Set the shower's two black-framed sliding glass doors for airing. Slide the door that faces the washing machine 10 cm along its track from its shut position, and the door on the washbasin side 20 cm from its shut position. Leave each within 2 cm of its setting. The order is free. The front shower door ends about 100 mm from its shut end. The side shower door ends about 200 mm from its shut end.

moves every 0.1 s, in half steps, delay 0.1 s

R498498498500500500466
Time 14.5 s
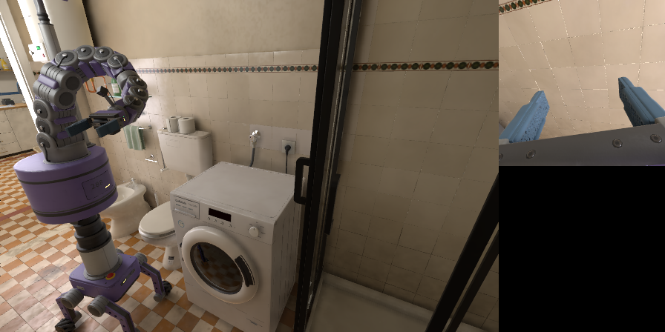C523 R378539411482514403402502518094e363496513

R498500504502502496500
R499502512505508489500
R501504526512514481500
R502510540517520470500
R502514550518526464500
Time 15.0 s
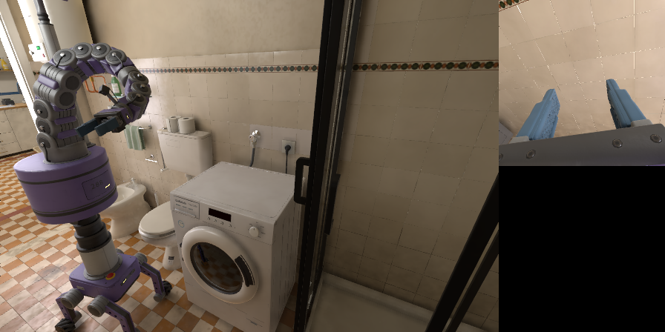C523 R379540416477522405404512526060e363492512

R506514556520528460500
R505514560522530459500
R503516560521530457500
R501516560521530457500
R503514562522530459500
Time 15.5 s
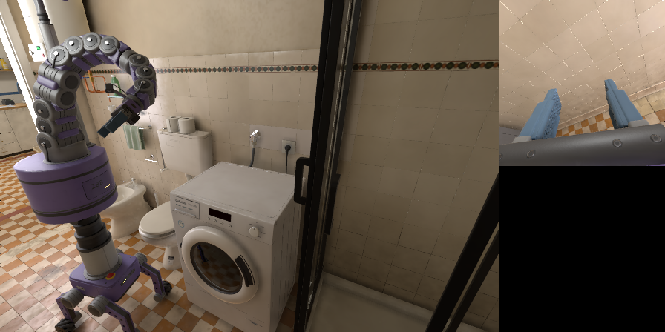C523 R381545433467550420425538554060e362480509

R503512564524530459500
R501512564523530457500
R499514564521530457500
R499514566521530457500
R501514566524530459500
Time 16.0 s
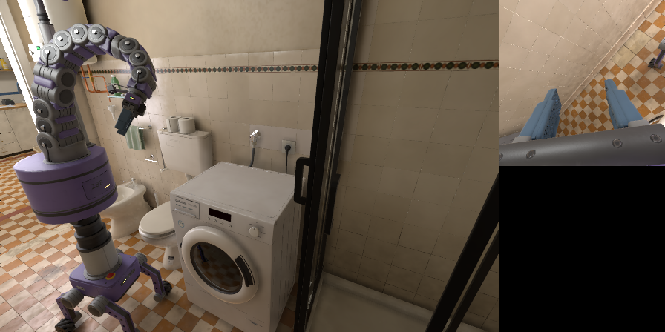C523 R383549451474577441462548579060e355470507

R499510566524530459500
R499508566523530457500
R500510568523528457500
R497508567522528459500
R498506569522530459500
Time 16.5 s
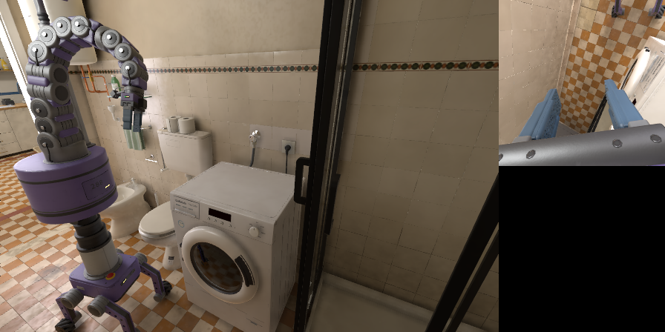C523 R384553470495593464504536593060e341462508

R498506569523530457500
R493506567524528459500
R493504561520526464500
R496500553517522468500
R496500539513516474500
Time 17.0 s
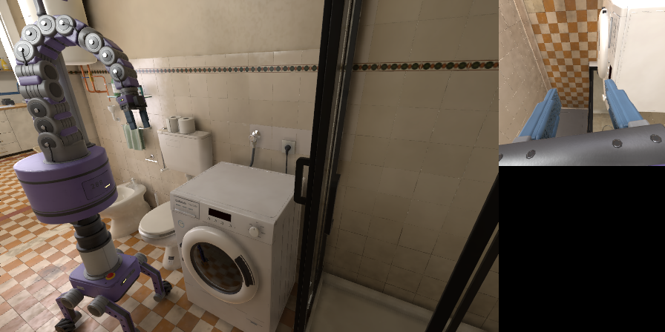C523 R384555489524595479538510592060e323460513

R495498525510512481500
R495498513
R496498504502502498500
hold
hold
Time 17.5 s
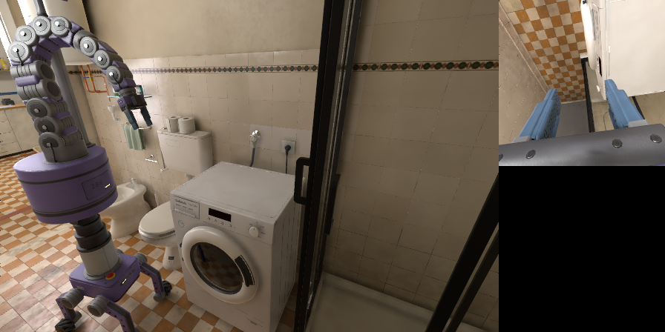C523 R383555495533593483546500589060e316461516

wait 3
R496496496
hold
R496498496
hold
hold
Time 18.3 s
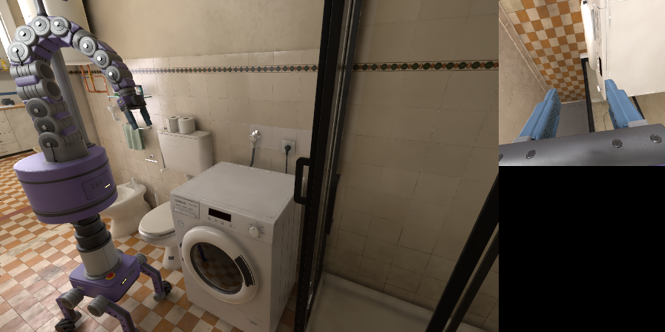C523 R383555494533593483546500589060e316461515

hold
B503498501
B507495503
B512491504
B518487506
B523484508
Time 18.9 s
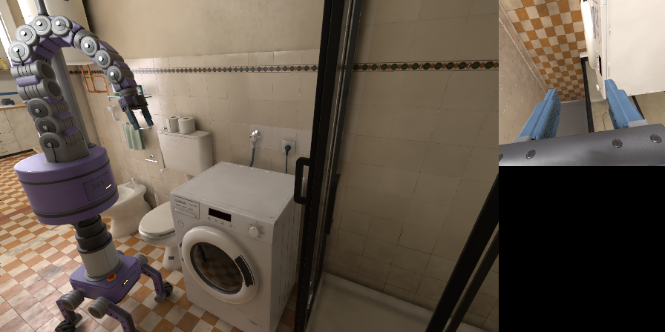C523 R386555492533593483545501589060e318461513

B528481510
B533478512
B537475513
B541472514
B545470515
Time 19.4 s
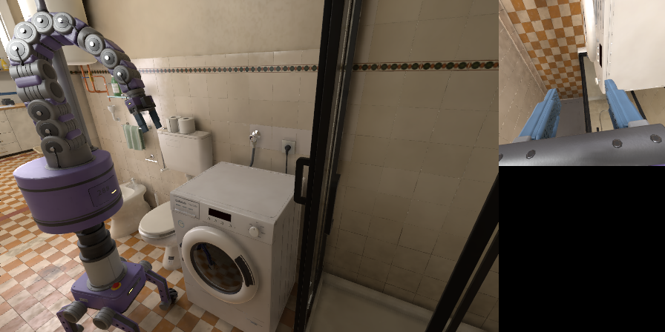C523 R400555480534593484541500591060e330461499

B548468517
B551466518
B553464519
B556463519
B558462520
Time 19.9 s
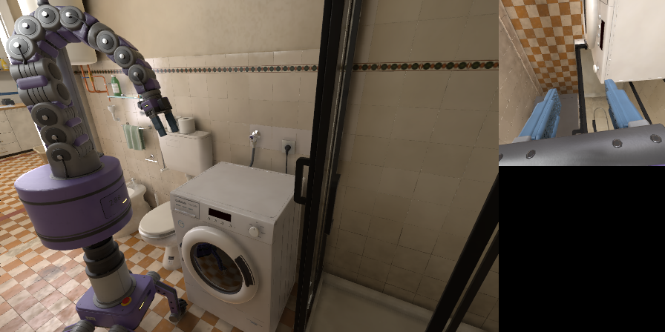C523 R424555464535593487535500594060e352461479

B559461520
B559460521
B559460521
B559460521
B559461520
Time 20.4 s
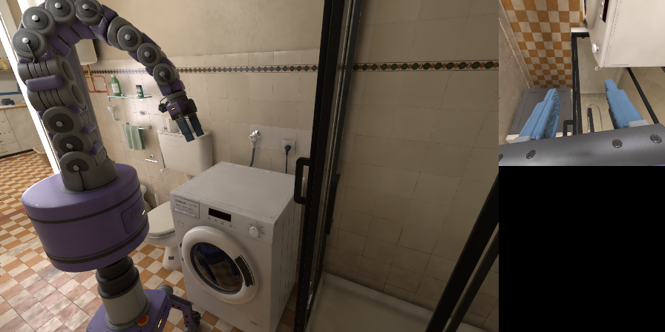C523 R454555447536593490527500596060e380461456

B557462520
B555463519
B554464518
B551466518
B548468517
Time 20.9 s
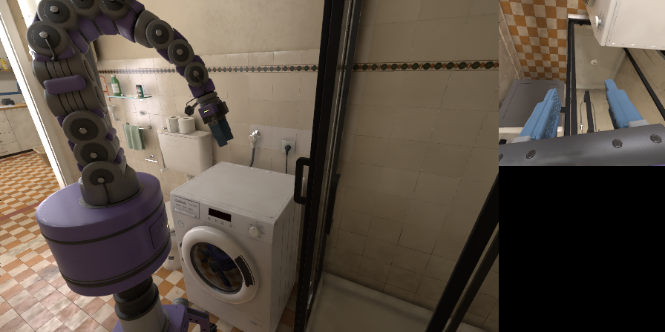C523 R483555432536593492520500598060e409461436

B545470516
B541472514
B536475513
B532478511
B527481509
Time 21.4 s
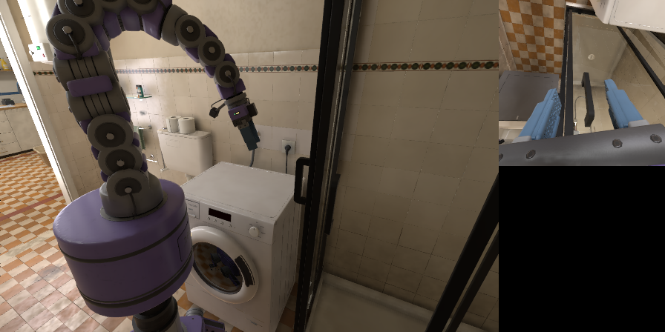C523 R505555423537593495514500599060e432461423

B523485508
B518488507
B512491505
B507495502
hold
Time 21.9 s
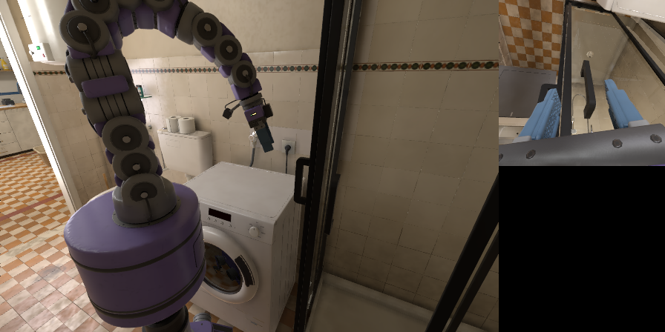C523 R515555419537593496512500599060e443461416

hold
hold
hold
hold
hold
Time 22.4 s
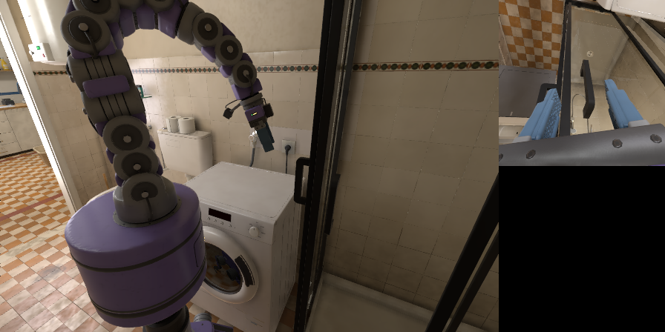C523 R515555420537593495512500599060e444461416

hold
hold
Re505496489
Re508492483
R502498498500502500500
R509502505500506500500
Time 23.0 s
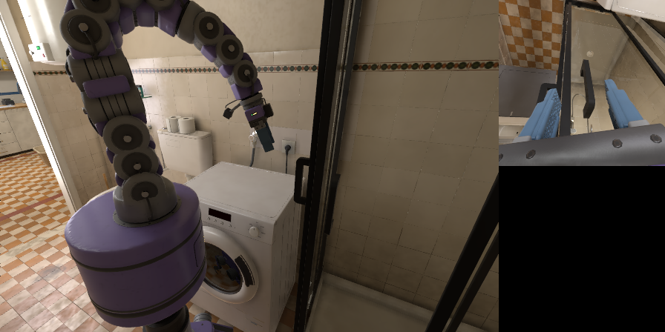C523 R515555420537593495512500599060e445460414

R519510510500514498500
R532516515500522496500e529520543
R542522513500528496500e540526550
R545528507499532494500e544532553
R546532497499532494500e546536549
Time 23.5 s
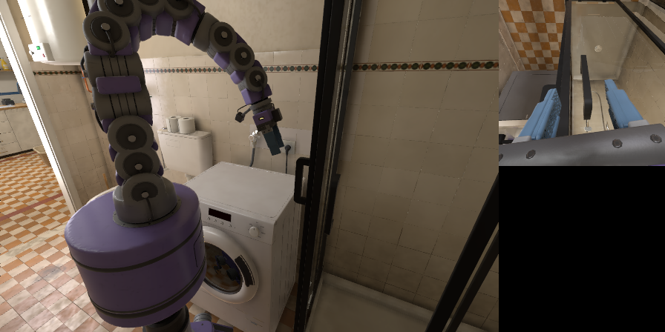C523 R525561423537592486534501594060e455466427

R545538487502528496500e551538541
R546542481502520496500e555538528
R544540479500510496500e556532512
R538538478
R532530480502500498500
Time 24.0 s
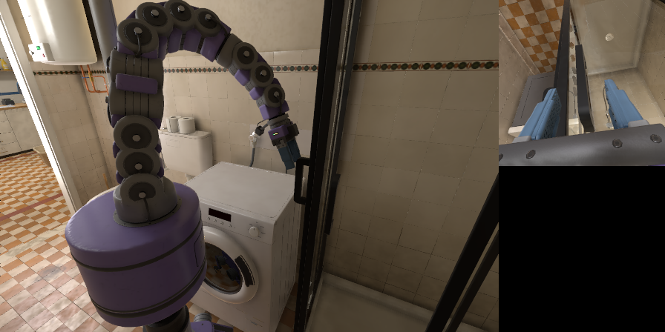C523 R536572420536591479549501587060e468475433

R524522483
R515514488
R507506491
hold
hold
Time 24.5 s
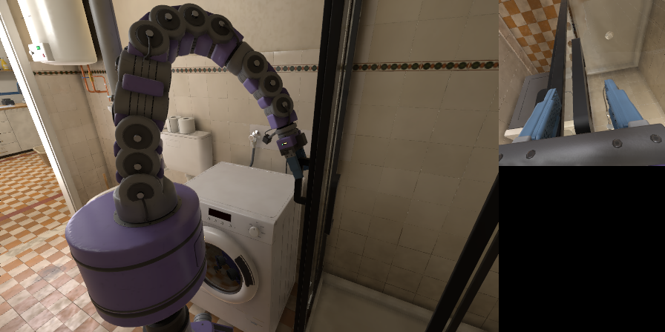C523 R542577417536591480549500587060e476478431

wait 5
R498496498
hold
hold
R498498498500500500460
R498498498500500500460
R500496498500500500460
R500496498500500500460
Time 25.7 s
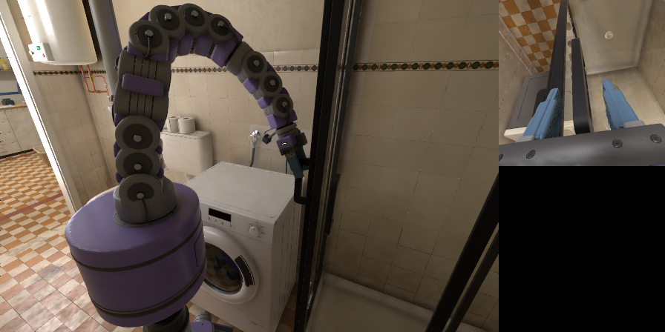C523 R541577417536591480549500587050e476478432

R498498496500500500460
hold
hold
hold
R498496500
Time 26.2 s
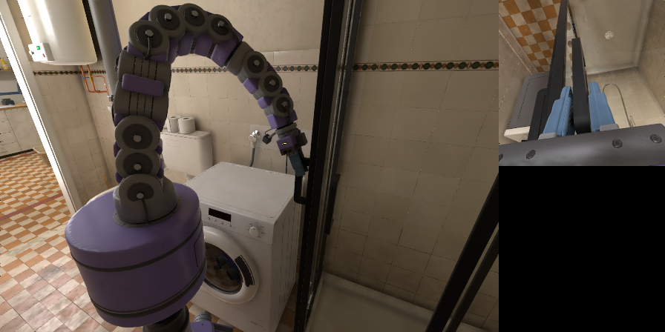C523 R542577417536591479549500587022e476478431

R503496508
R508498517
R518498536
R529498557
R536498570
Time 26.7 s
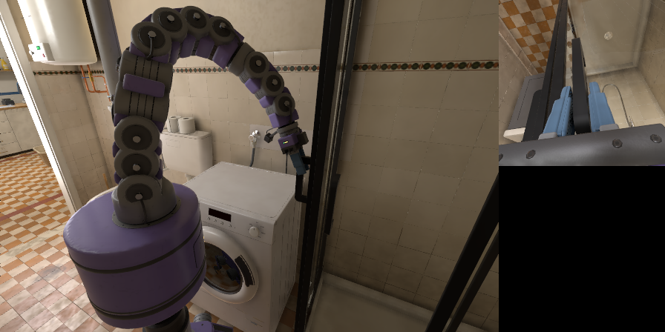C523 R545577423536591479549501587022e478481436

R538498572
R531498563
R526498551
R518498532
R510498519
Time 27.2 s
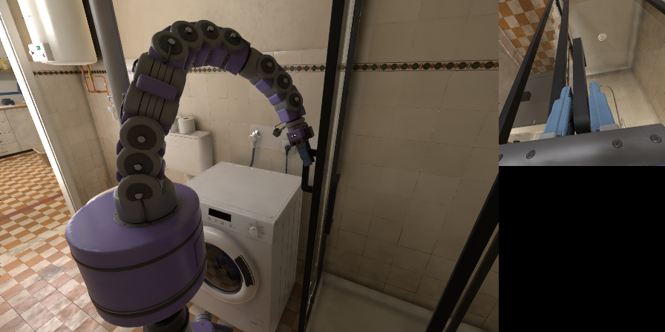C523 R553577437536591479549501587022e482485443

R505498508
hold
hold
R500498498502498500538
R498496500
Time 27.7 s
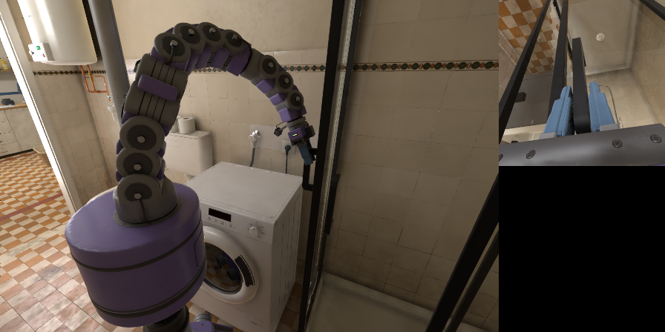C523 R554577439536591479549501587026e483486444

R490490501
R480480504
R467468510
R453456511500498500500
R434442503500486500500
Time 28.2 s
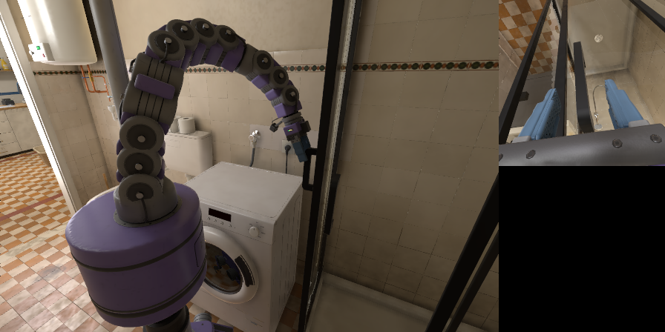C523 R549572442537591480548500588060e478483444

R420432491502472500500
R418436469502462502500
R423446444500456504500
R429458421499454506500
R435466409499454506500
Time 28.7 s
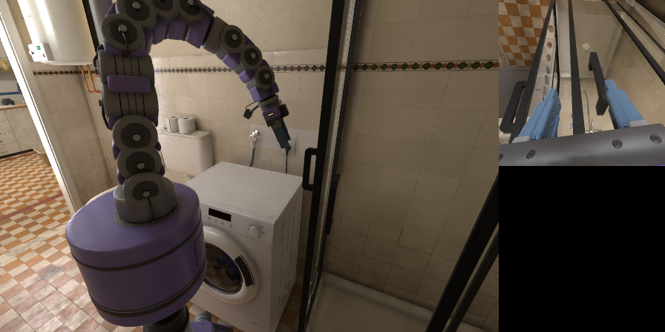C523 R528557435540591495517498599060e457466430

R445474402499456506500
R452482397499458506500
R464486395498460504500
R472490394496462502500
R484492397496464502500
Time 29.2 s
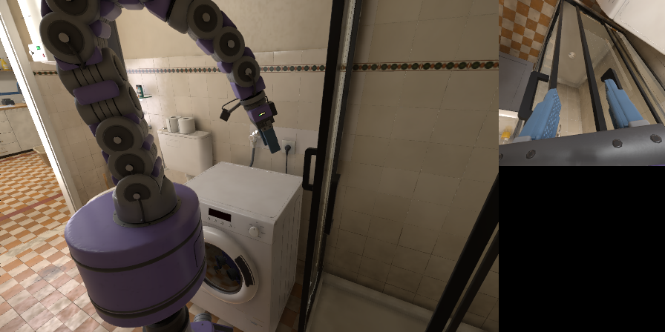C523 R515552408537592511476498597060e448457391

R493496398498466502500
R504498395500468500500
R518500389500468500500
R534504390498470500500
R553508399500474498500
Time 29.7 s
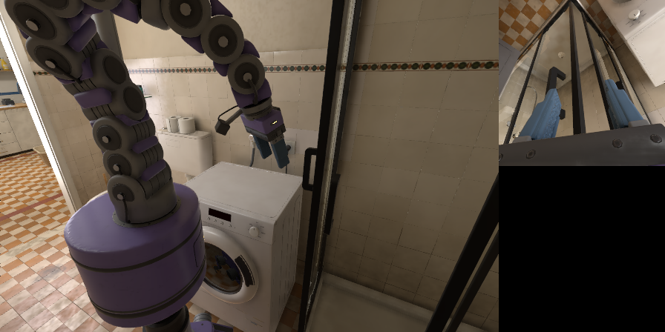C523 R517552377531592523444499583060e447465352

R563508416500480496500
R563510437
R556508462500498498500
R542504479
R521502490498502498500
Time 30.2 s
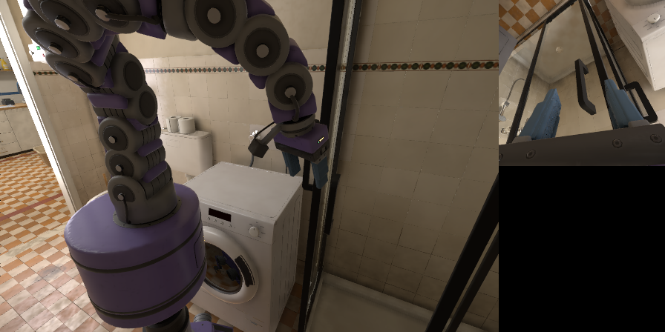C523 R532554362530591527436498577060e458472340

hold
R498496500
hold
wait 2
R498498502
R496498504
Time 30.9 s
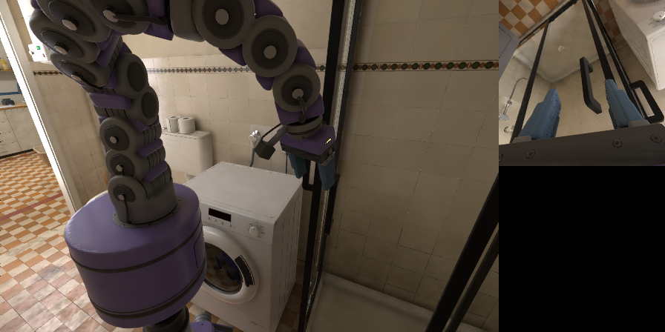C523 R534554361531592526437499578060e461472339

hold
hold
R498498502
hold
hold
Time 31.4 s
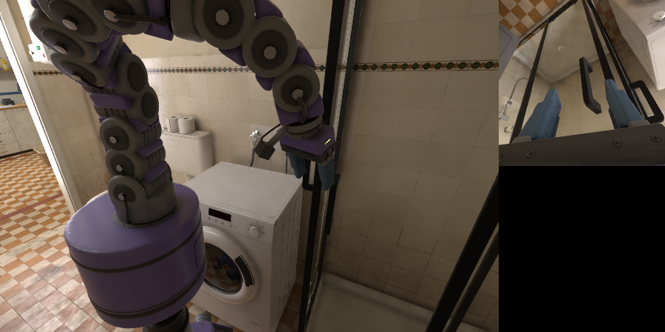C523 R534555361531592526437499578060e461472340

R506500503500494498500
R517506506502488498500
R531514511502480498500
R538522514502474498500
R537530524502470498500
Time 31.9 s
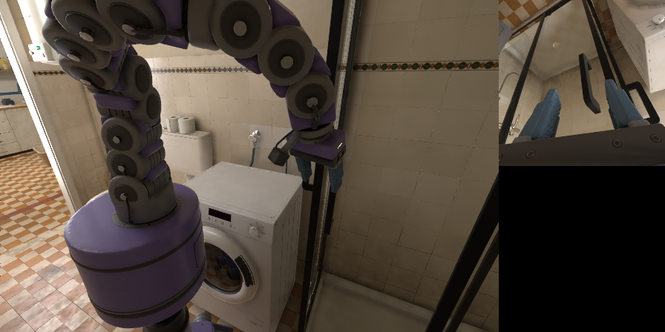C523 R540558363527591532426499567060e469478337

R538534530502468496500
R532538539502470496500
R529540541500476496500
R525542543500488498500e549518525
R521540544500496498500e541512526
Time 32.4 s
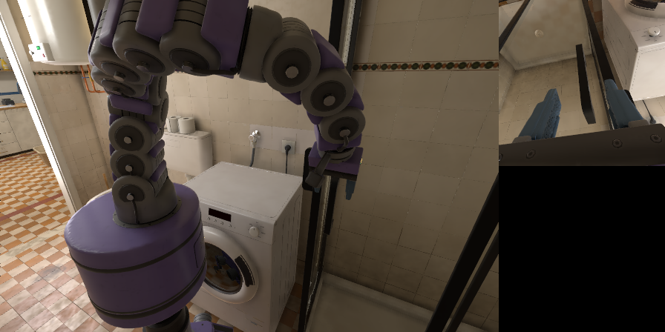C523 R550568371521590539413500549060e482486338

R516532536
R511524529
R506516519
R504510514
hold
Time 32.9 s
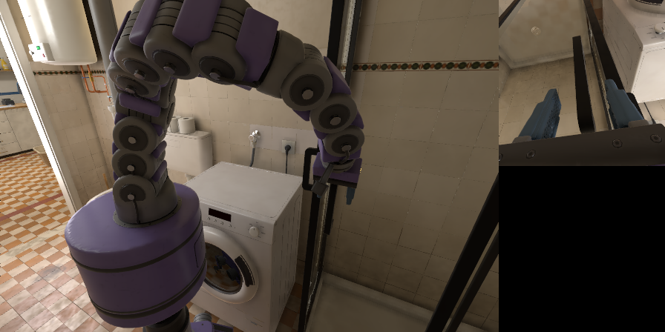C523 R554577379521590539412500548060e490489343

hold
hold
R498496502500500500460
R498498502500500500460
R496498502500500500460
R496496500500500500460
